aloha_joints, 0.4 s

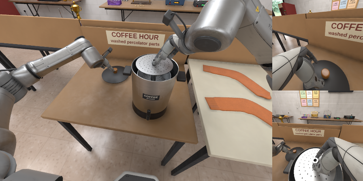R joints 73 44 -34 123 -122 98 -79, 536 -8 290, 11 53 -84, 98 -21 0, 9, tips 15 32 134, 17 65 136, 7 49 68, -11 47 61. L joints 51 59 -43 97 -143 71 -75, 738 276 84, 40 -36 -84, -67 -74 0, 39, tips 12 -13 134, 16 -89 135, 6 -47 80, -11 -43 71. Torso joints 562. Camera 134 13 540, 67 10 -73, 15 -99 0
[0.893, 1.030, -0.745, 1.700, -2.500, 1.247, -1.311, 0.38, 0.012, -0.013, 0.134, 0.016, -0.089, 0.135, 0.006, -0.047, 0.080, -0.011, -0.043, 0.071, 1.272, 0.767, -0.588, 2.139, -2.125, 1.705, -1.384, 0.09, 0.015, 0.032, 0.134, 0.017, 0.065, 0.136, 0.007, 0.049, 0.068, -0.011, 0.047, 0.061, 0.562]

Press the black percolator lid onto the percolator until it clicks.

[0.892, 1.018, -0.750, 1.689, -2.511, 1.242, -1.309, 0.33, 0.013, -0.016, 0.134, 0.016, -0.084, 0.135, 0.006, -0.048, 0.080, -0.011, -0.043, 0.071, 1.268, 0.771, -0.585, 2.147, -2.127, 1.706, -1.377, 0.00, 0.017, 0.039, 0.132, 0.018, 0.056, 0.134, 0.007, 0.049, 0.068, -0.011, 0.047, 0.061, 0.562]
